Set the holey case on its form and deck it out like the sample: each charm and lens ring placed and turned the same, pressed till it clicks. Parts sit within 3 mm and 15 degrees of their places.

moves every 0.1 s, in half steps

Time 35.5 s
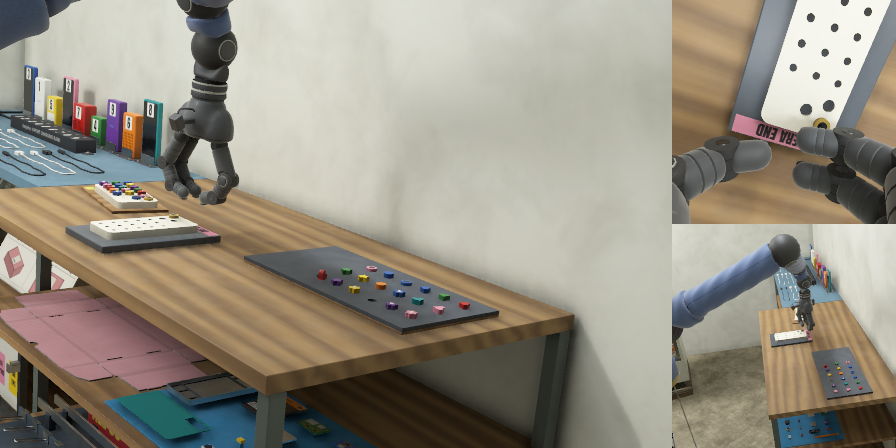C513 R449591670494600505419492558017t500479660i515518660m485518660e491457570

R603498452497492497500
R601496452497492497500
R602496450499492496500
R600496449499492496500
R600498448497492495500
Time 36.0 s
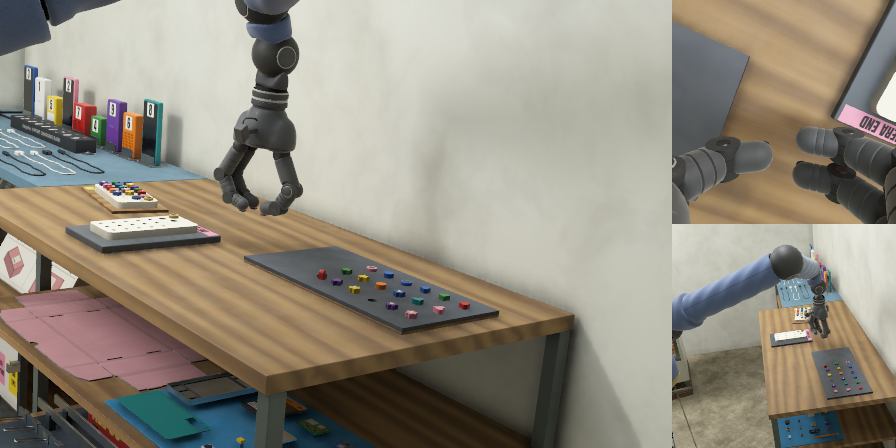C513 R478591656495600503414494552016t500480659i515518660m485518660e503462553

R600498449497492495500
R601496452497492495500
R604496451497492495500
R602496448497492495500
R600500449499492496500e510496465
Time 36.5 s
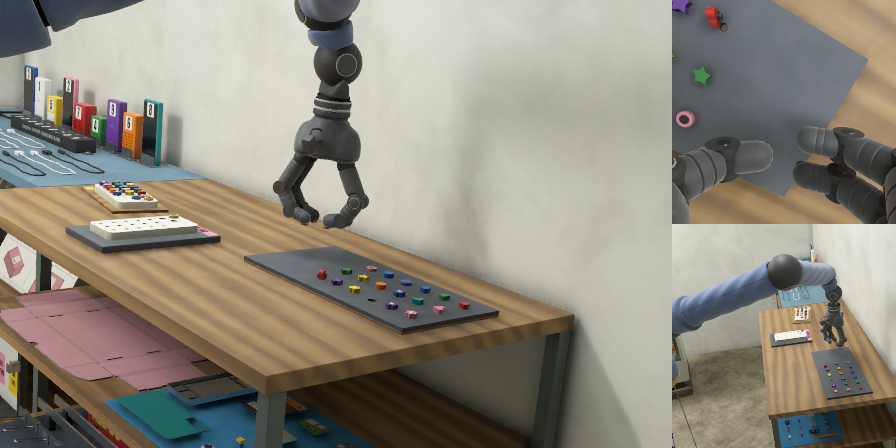C513 R504591643497600501411497545016t500480659i515518660m485518660e510465539

R595508452499492496500
R587516458499494496500
R566526467499496496500
R544532477499496496500
R523530486
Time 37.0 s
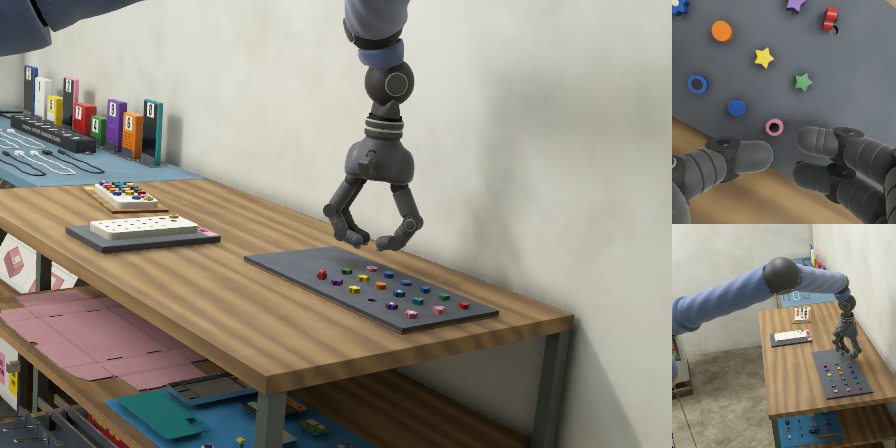C513 R524597634499600500408499540016t500480659i515518660m485518660e512465532

R509524492
R501516496
R497510497
hold
R499498498
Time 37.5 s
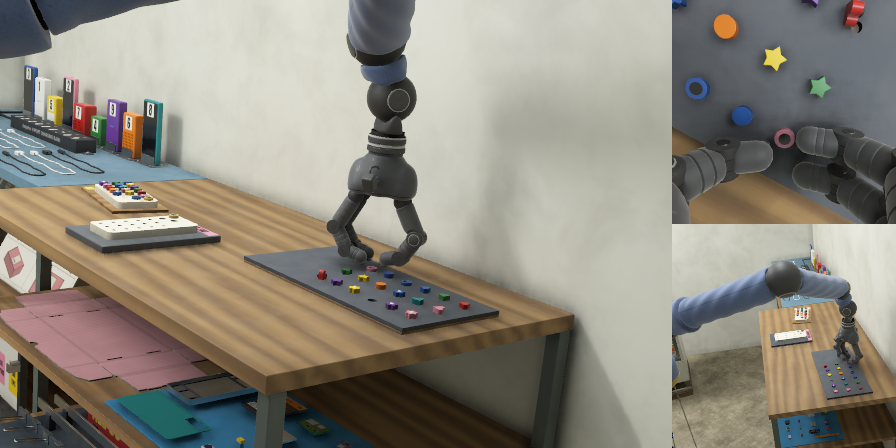C513 R525602633500600500408500540016t500480659i515518660m485518660e513468533

hold
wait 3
R497500497
R496502499
R496504499
R499504498
